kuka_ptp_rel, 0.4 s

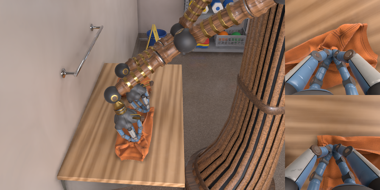R joints 38 28 -71 69 44 -98 -4, 531 -151 35, -42 13 -90, 80 51 -30, 0, tips 0 -8 180, 8 2 180, -1 12 179, -13 0 178. L joints -43 54 98 47 -76 -79 -96, 634 87 46, -33 10 -94, -1 99 11, 1, tips 0 8 179, 8 -2 180, 0 -13 179, -12 1 179. Torso joints 617. Base. Camera 788 1174 1080, -14 -81 -57, -98 20 -3

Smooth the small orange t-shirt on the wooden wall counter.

R: GRIP(0.0)
L: PTP_REL {A1 0.51, A2 -0.04, A3 -0.13, A4 -0.67, A5 0.02, A6 0.05, A7 -0.29}
L: GRIP(0.0)
